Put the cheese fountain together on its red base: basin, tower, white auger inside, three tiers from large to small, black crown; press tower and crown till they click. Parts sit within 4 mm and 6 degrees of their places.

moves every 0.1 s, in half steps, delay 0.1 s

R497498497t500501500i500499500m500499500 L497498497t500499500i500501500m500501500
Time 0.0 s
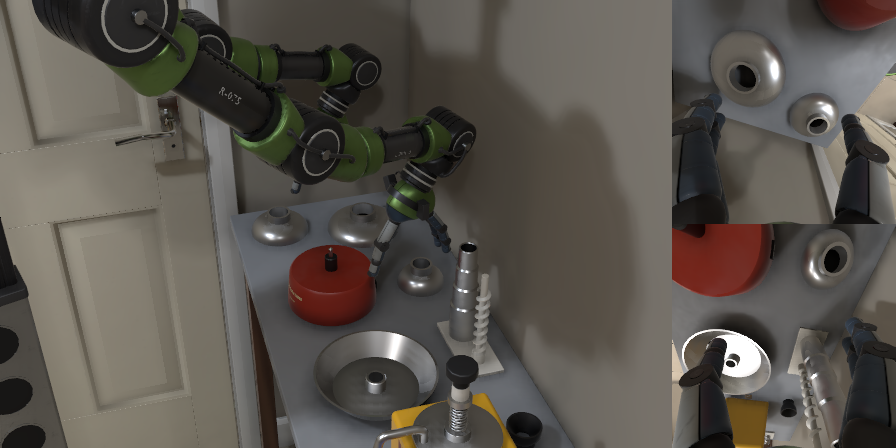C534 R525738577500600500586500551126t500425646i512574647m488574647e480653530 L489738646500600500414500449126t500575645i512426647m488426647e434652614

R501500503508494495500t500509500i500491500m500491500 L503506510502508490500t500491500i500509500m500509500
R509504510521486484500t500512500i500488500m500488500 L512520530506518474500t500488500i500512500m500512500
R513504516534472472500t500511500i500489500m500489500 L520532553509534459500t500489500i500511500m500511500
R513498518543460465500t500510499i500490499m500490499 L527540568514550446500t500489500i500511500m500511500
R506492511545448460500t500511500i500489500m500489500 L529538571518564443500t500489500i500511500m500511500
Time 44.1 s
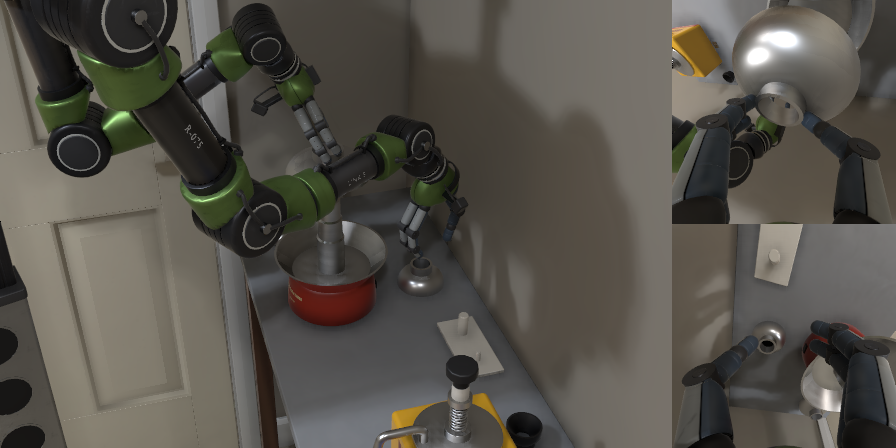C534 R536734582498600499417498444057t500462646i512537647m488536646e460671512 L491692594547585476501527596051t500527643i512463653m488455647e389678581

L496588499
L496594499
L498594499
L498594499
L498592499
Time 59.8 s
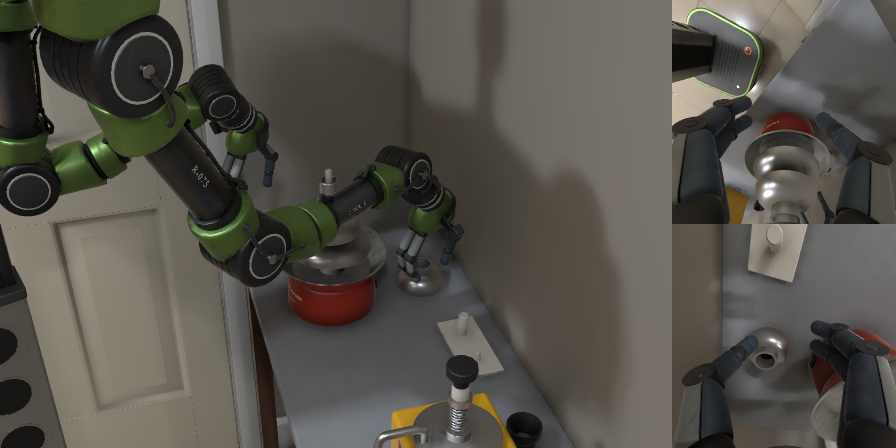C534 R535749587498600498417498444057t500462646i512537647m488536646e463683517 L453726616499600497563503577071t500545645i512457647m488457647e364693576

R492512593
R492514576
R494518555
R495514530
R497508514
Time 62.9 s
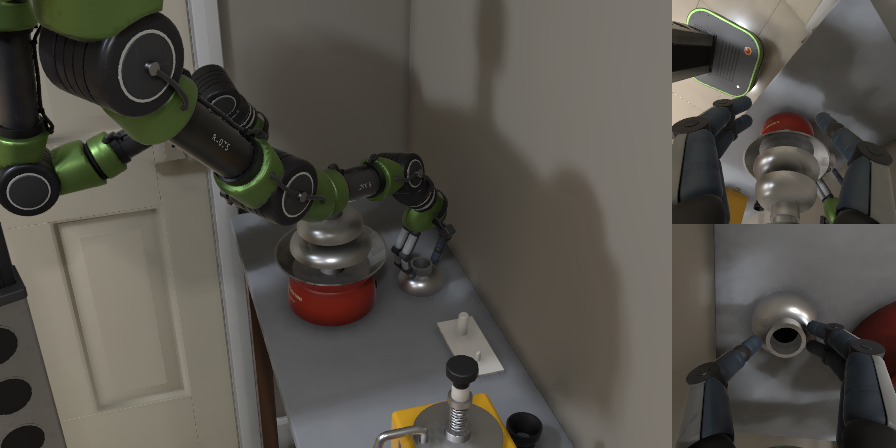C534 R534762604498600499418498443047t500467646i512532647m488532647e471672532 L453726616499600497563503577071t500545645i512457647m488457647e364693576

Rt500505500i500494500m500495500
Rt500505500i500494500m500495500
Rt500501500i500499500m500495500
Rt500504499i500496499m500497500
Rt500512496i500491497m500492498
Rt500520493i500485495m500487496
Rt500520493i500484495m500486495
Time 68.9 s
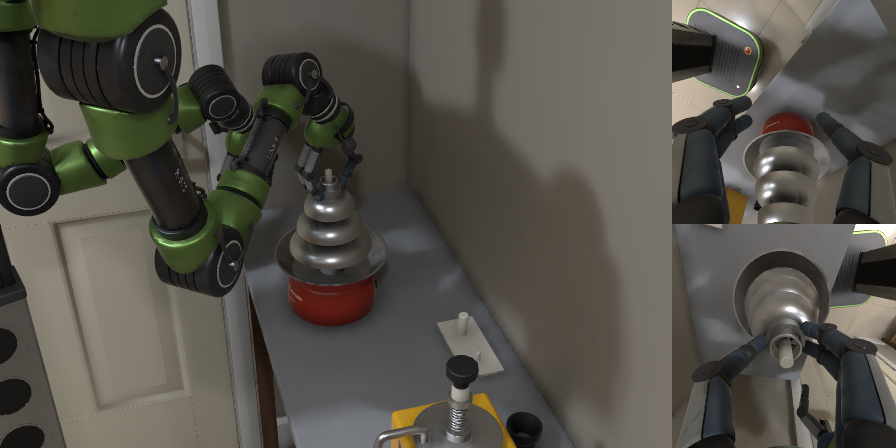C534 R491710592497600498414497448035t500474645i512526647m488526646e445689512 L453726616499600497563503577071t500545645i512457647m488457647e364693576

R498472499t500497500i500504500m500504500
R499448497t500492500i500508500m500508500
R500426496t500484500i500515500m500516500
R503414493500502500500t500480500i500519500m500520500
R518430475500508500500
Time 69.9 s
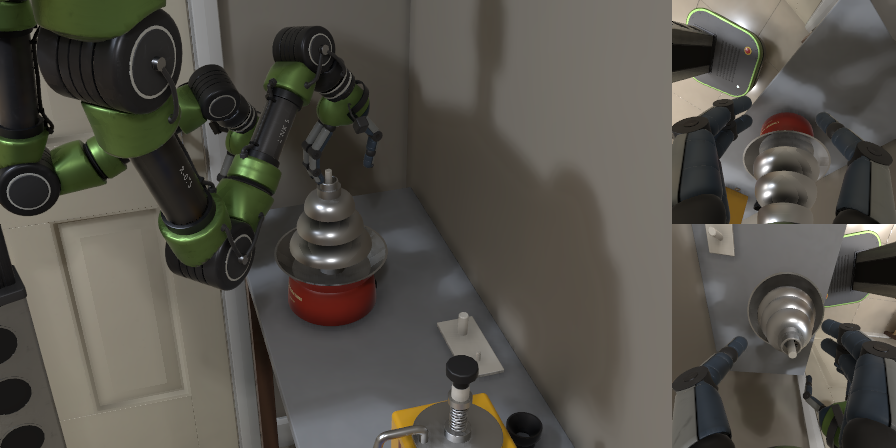C534 R500698581497600499409497459082t500450645i512549647m488549647e449689511 L453726616499600497563503577071t500545645i512457647m488457647e364693576

R589564384498532499500
R589568386498534499500
R586572387498534499500
R585574389498534499500
R585574389500534500500
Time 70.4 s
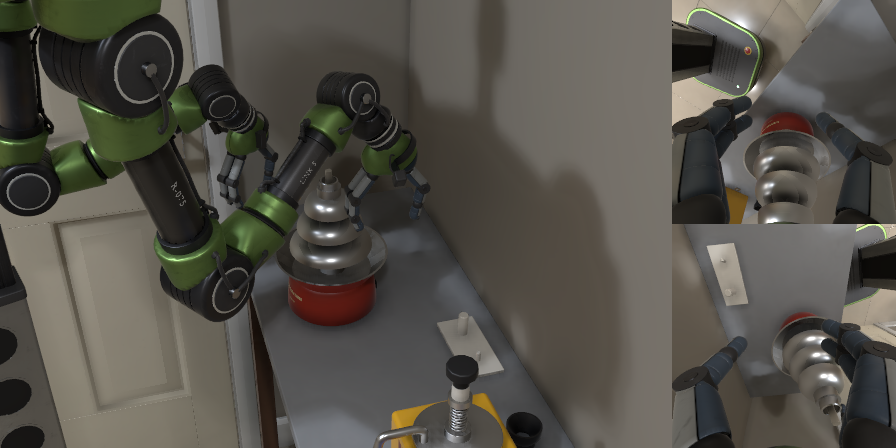C534 R517710559496600499402496480082t500450645i512549647m488549647e448692500 L453726616499600497563503577071t500545645i512457647m488457647e364693576

R585574389500532500500
R585574389501532498500
R585576389499532497500
R585576391499534497500
R585578391498534499500
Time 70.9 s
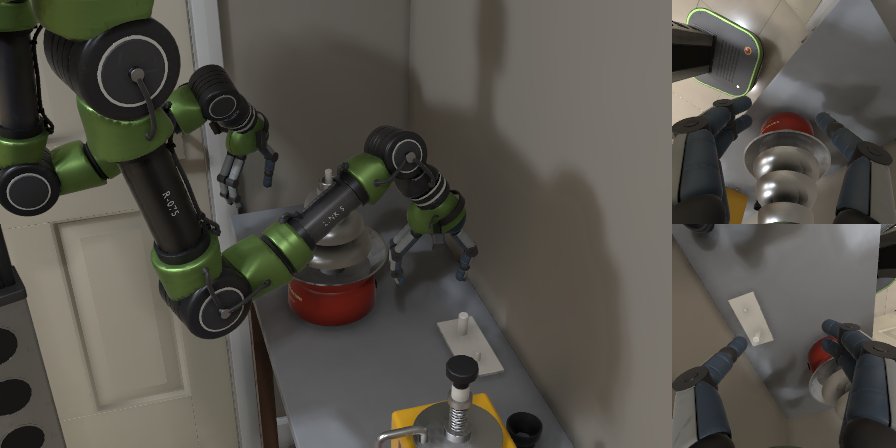C534 R534725538495600500400495501082t500450645i512549647m488549647e449692494 L453726616499600497563503577071t500545645i512457647m488457647e364693576

R586576392498534499500
R586578392499534497500
R586578394499534497500
R584580393499532497500
R581578396499532497500
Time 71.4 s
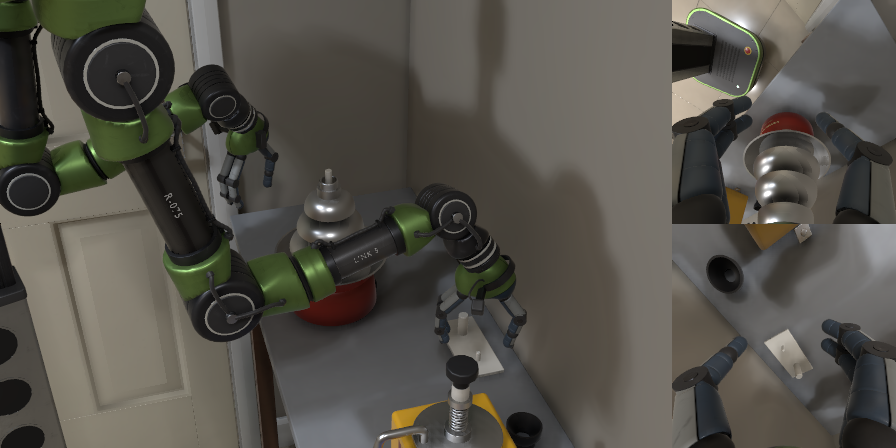C534 R550739520495600501402495522082t500450645i512549647m488549647e454691493 L453726616499600497563503577071t500545645i512457647m488457647e364693576

R577578401498530499500
R564568417500526500500
R548556437501520498500
R528536461501514498500
hold
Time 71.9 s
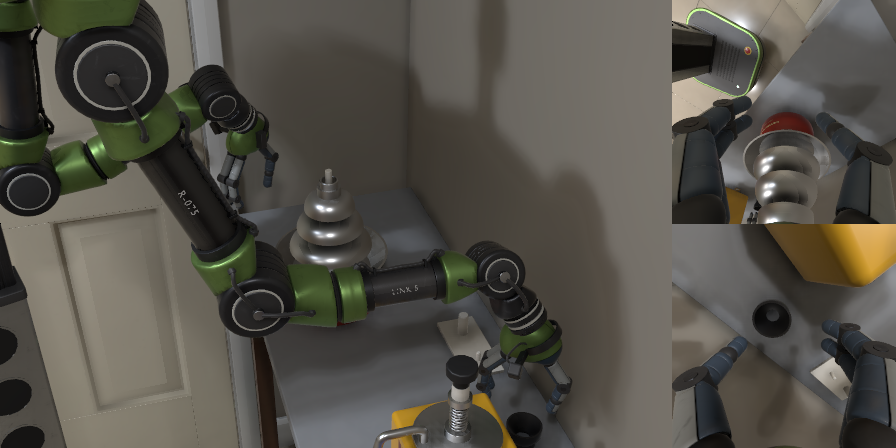C534 R565754501495600502409495541082t500450645i512549647m488549647e467688491 L453726616499600497563503577071t500545645i512457647m488457647e364693576

hold
R499500497
hold
hold
hold
R499516502498500499500t500506500i500496500m500495500
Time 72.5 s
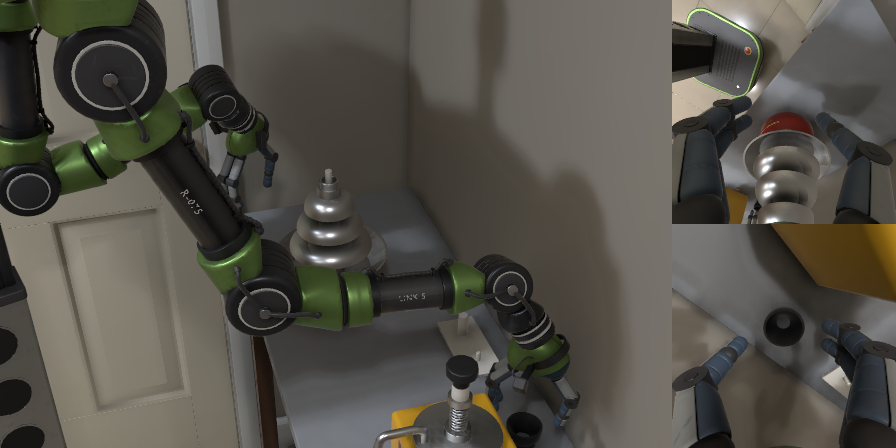C534 R566756500496600502410496543082t500450645i512549647m488549647e468687491 L453726616499600497563503577071t500545645i512457647m488457647e364693576

R499534502
R497548501i500496500m500495500
R497548501t500506500i500495500m500495500
R497534501t500505500m500495500
R498518499t500505500i500495500m500495500
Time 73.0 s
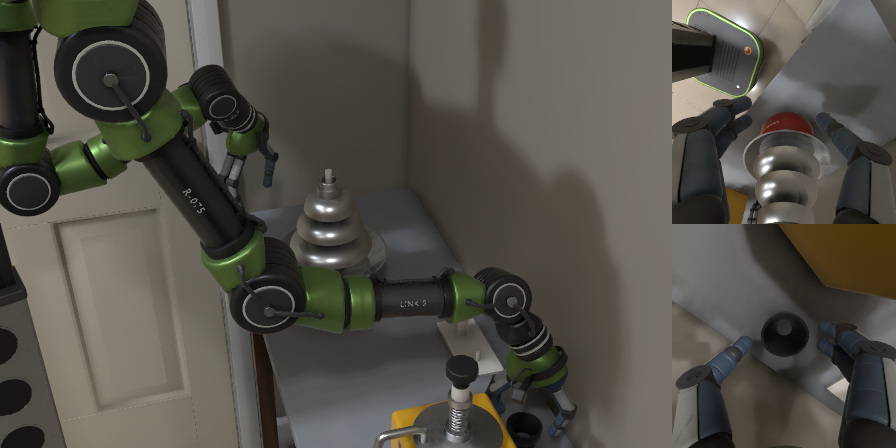C534 R566763500496600501410496543068t500458645i512543647m488543647e469687492 L453726616499600497563503577071t500545645i512457647m488457647e364693576

Rt500505500i500495500m500495500
Rt500505500i500495500m500495500
Rt500505500i500495500m500495500
Rt500505500i500495500m500495500
Rt500505500i500495500m500495500
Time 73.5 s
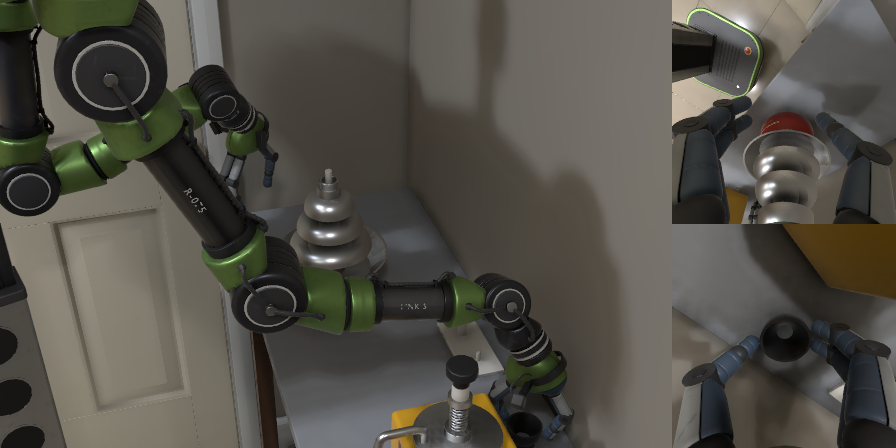C534 R566764500496600501410496543054t500465645i512537647m488536647e470686492 L453726616499600497563503577071t500545645i512457647m488457647e364693576

Rt500505500i500495500m500495500
Rt500500501i500495500m500499500
Rt500499500i500499500
Rt500516496i500488498m500488498
Rt500532488i500477494m500476494
Rt500542480i500467489m500467489
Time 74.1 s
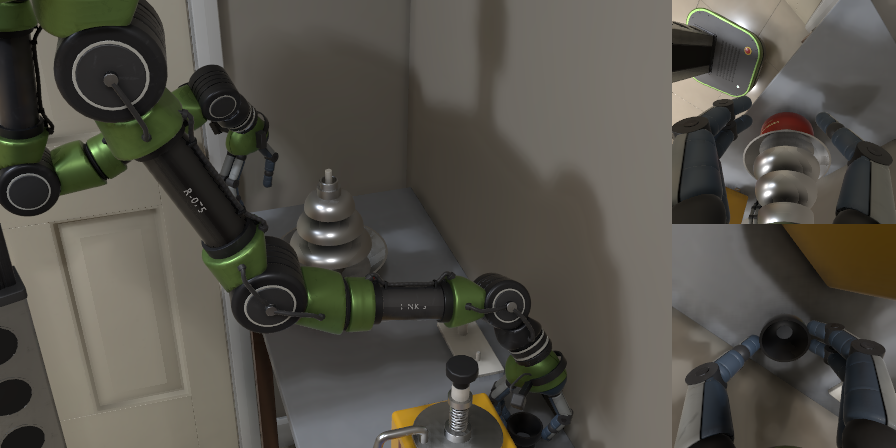C534 R566764500496600501410496543049t500467645i512533647m488534647e470686492 L453726616499600497563503577071t500545645i512457647m488457647e364693576

Ri500467488m500466488
R497494501i500466488m500464488
R497478501500498500500t500538482i500465487
R493456506500496500500
R481430521501490498500
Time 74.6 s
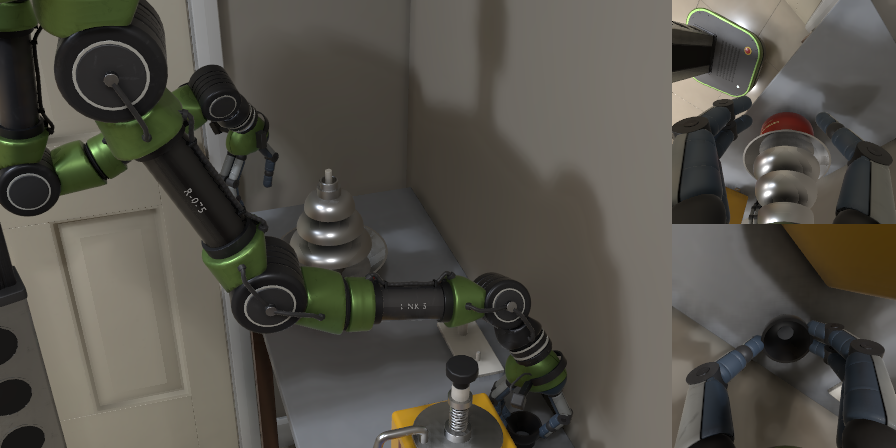C534 R566763500496600501410496542045t500471644i512532647m488534647e469687492 L453726616499600497563503577071t500545645i512457647m488457647e364693576

R465412540500484500500
R446402563500478500500
R434398577500476500500
R426402587500474500500
R422404592500474500500
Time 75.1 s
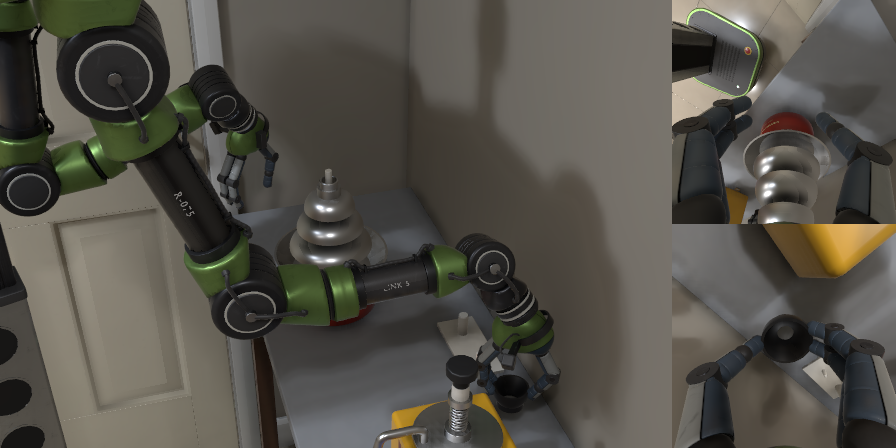C534 R560748508497600501406497533045t500470644i512532647m488534647e461690492 L453726616499600497563503577071t500545645i512457647m488457647e364693576

R421408594502472501500
R420410598501472503500
R418412597501472503500
R417414599501474503500
R417416599500474500500
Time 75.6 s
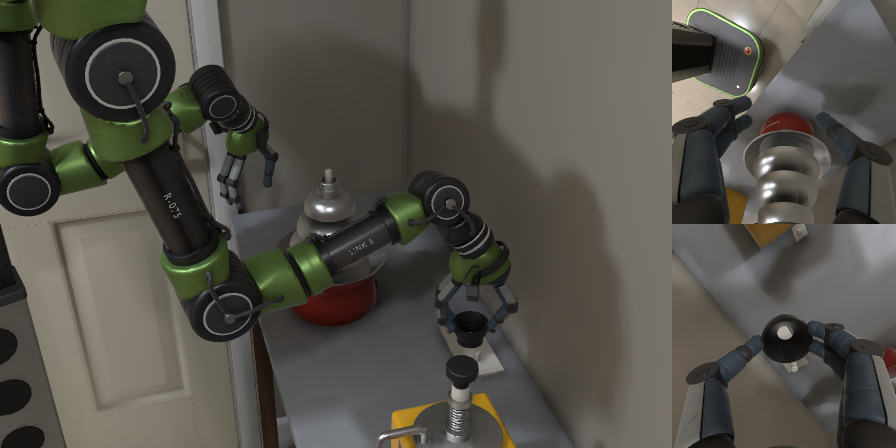C534 R545731526497600500401497516045t500470644i512532647m488534647e452692494 L453726616499600497563503577071t500545645i512457647m488457647e364693576

R417416599500474500500
R417416599500472500500
R417418599501472503500
R416418601501472503500
R415420600501474503500
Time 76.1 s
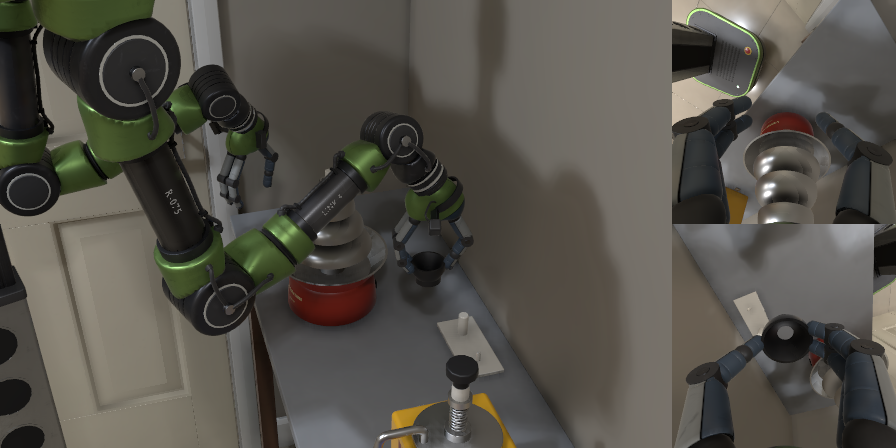C534 R529715545497600499400497498045t500471644i512532647m488534647e449692497 L453726616499600497563503577071t500545645i512457647m488457647e364693576

R414420602502474501500
R414422602502474501500
R414424602502472501500
R413426604501472503500
R411430603499472502500
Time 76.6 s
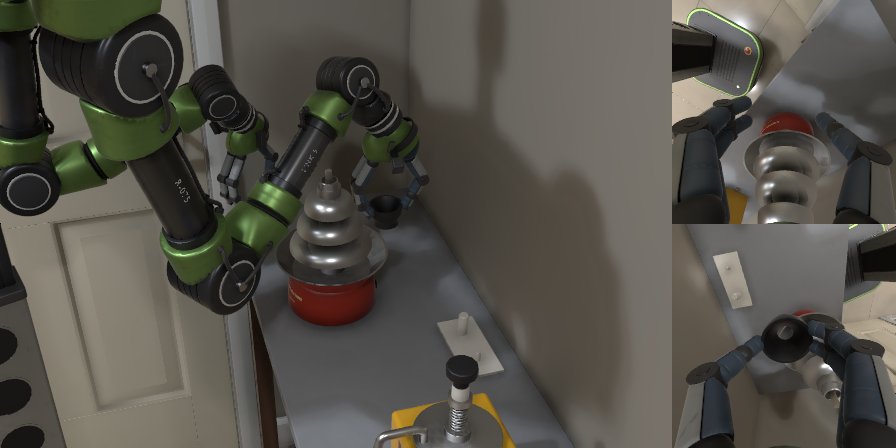C534 R513700565497600499402497480045t500471644i512532647m488534647e451690506 L453726616499600497563503577071t500545645i512457647m488457647e364693576

R411436605499474502500
R412446601500474500500
R418462597502476501500
R435486576502480501500
R452508552502486501500
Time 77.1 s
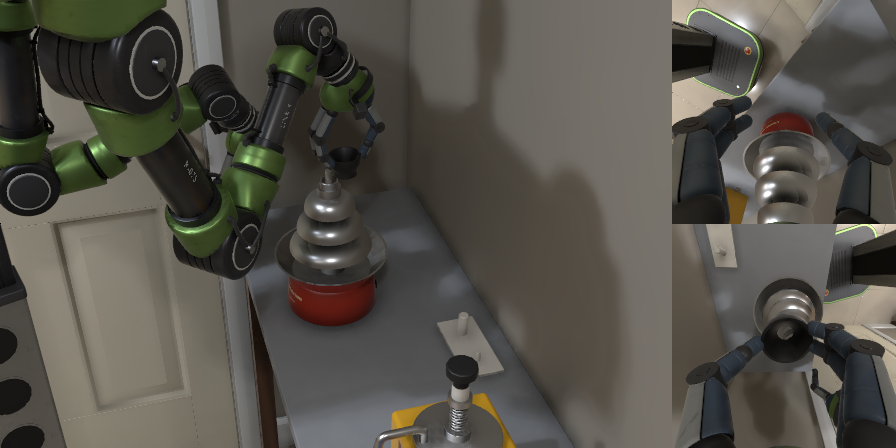C534 R497688585497600498407497463045t500471644i512532647m488534647e451686520 L453726616499600497563503577071t500545645i512457647m488457647e364693576

R472516528
R488512510502496501500
hold
Rt500538483m500464487
hold
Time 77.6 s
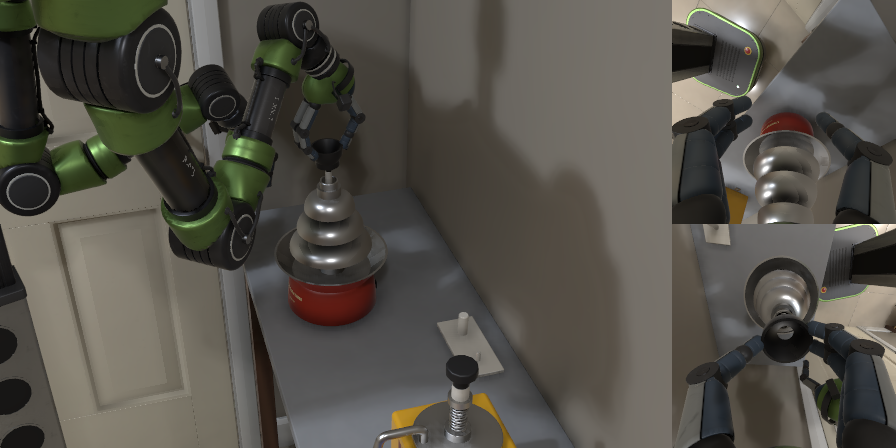C534 R491690592497600499410496457045t500471644i512532647m488534647e449685522 L453726616499600497563503577071t500545645i512457647m488457647e364693576

hold
hold
R501504498499500502500
R503512497496500505500
R503524497
R501536496
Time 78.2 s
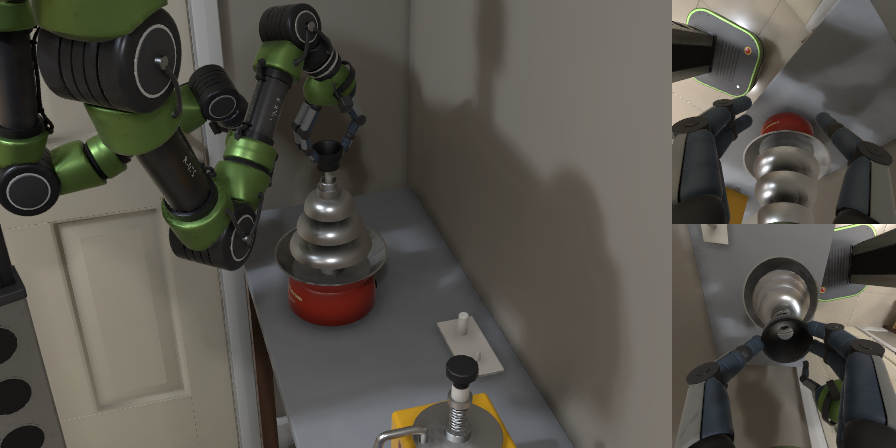C534 R491691592495600498410495457045t500470644i512532647m488534647e449685522 L453726616499600497563503577071t500545645i512457647m488457647e364693576

R499544497
R499544497
R499538497
R499532497
R499528497
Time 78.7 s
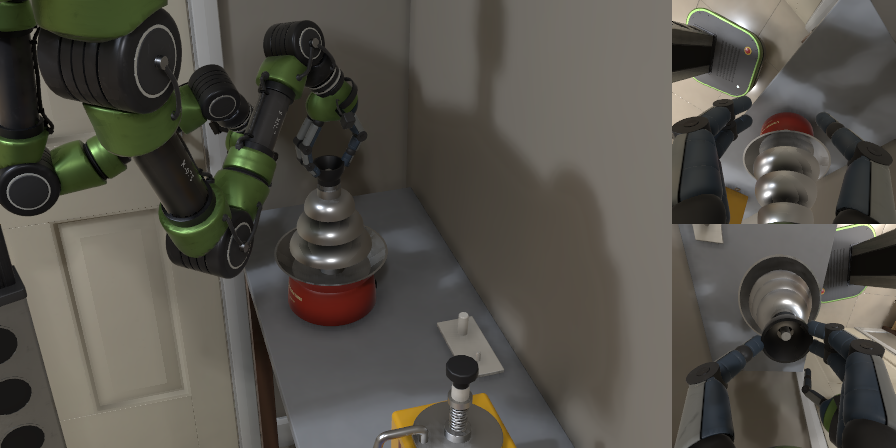C534 R491699592494600497410494457045t500470644i512532647m488534647e448686519 L453726616499600497563503577071t500545645i512457647m488457647e364693576

R499524497
R499528497
R499534497
R499534497t500539482i500466489m500466489
hold
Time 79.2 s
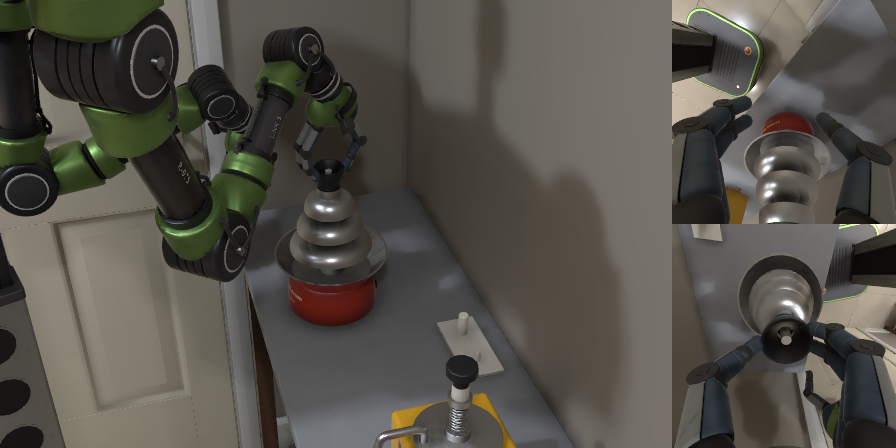C534 R491700592495600498410495457045t500471644i512532646m488534646e448687518 L452726616499600497563503577071t500545645i512457647m488457647e364693576

R499532497
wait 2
R497516497
R497502497
R499496497
R499494497
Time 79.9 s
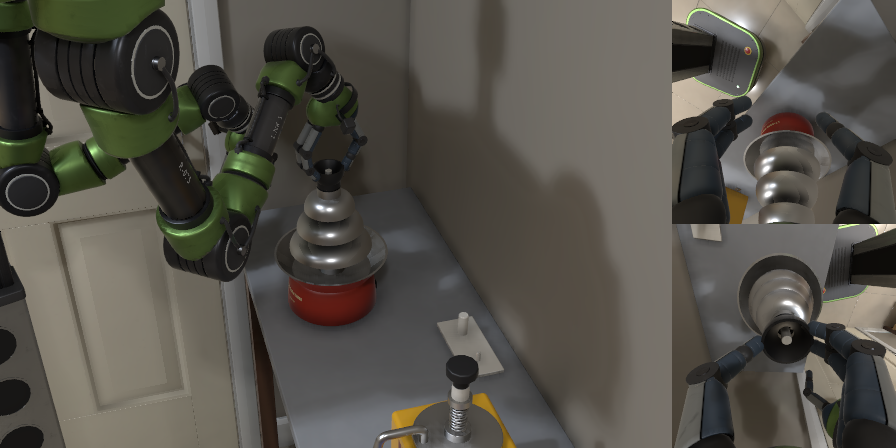C534 R491700592494600497410494457045t500471643i512533646m488534646e448687518 L453726616499600497563503577071t500545645i512457647m488457647e364693576

R497494497
hold
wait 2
R499498497t500530488i500473492m500473492
R498502499t500511498i500491499m500490499
R499500497t500499500i500501500m500501500
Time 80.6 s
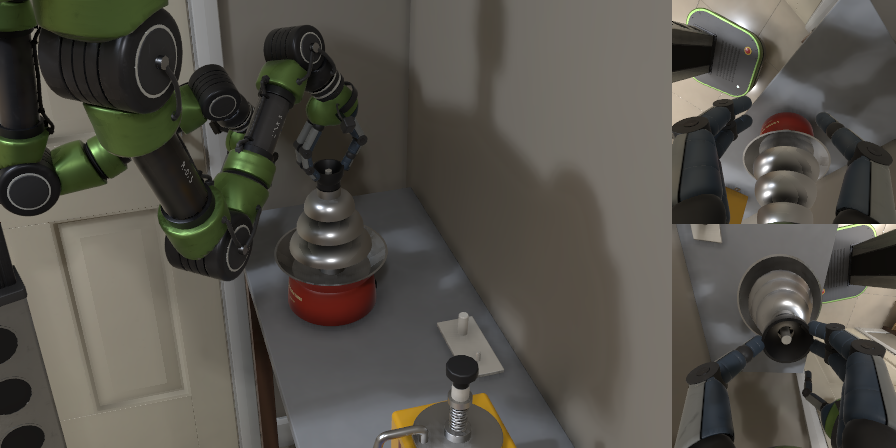C534 R491700592494600497410494457046t500471644i512533647m488534646e448687518 L453726616499600497563503577071t500545645i512457647m488457647e364693576

R499494497t500498500i500502500m500502500
R499478497t500497500i500503500m500503500 L499500497
R500458496t500497500i500504500m500504500
R500436483t500486501i500511500m500511500
R500428461t500479501i500517500m500517500
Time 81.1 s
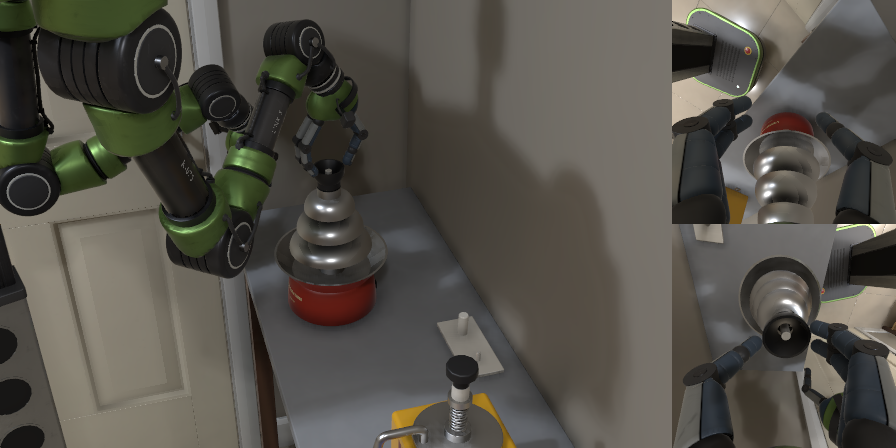C534 R491696592494600497410494457054t500466644i512537647m488538647e448686519 L453726616499600497563503577071t500545645i512457647m488457647e364693576

R502446428m500513500
R505472397
R507504376t500496500
R506522374
R504532394
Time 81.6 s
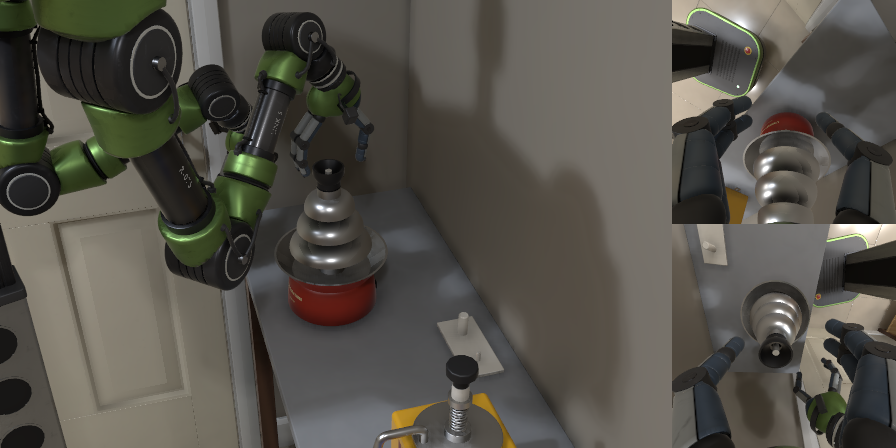C534 R492689576495600497410494457089t500446645i512553647m488552647e448688514 L453726616499600497563503577071t500545645i512457647m488457647e364693576

R502534422
R501526453
hold
hold
hold
